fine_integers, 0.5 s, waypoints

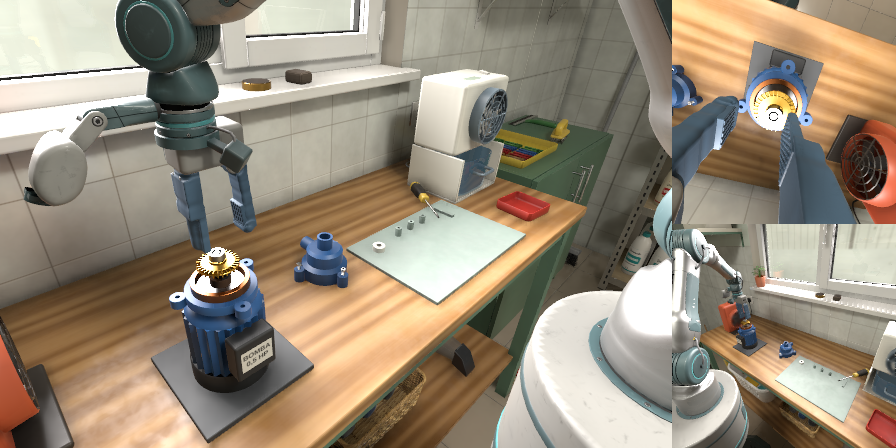R 347 486 253, 1 0 -100, -39 92 -1, 50. Base. Camera -127 487 539, 81 -31 -50, -35 -94 3
34669,48568,25328,-6197,30705,-74,4967,0,0,0

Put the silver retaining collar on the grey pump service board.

34952,48599,22226,-6209,30771,11,3258,15,-3,-1
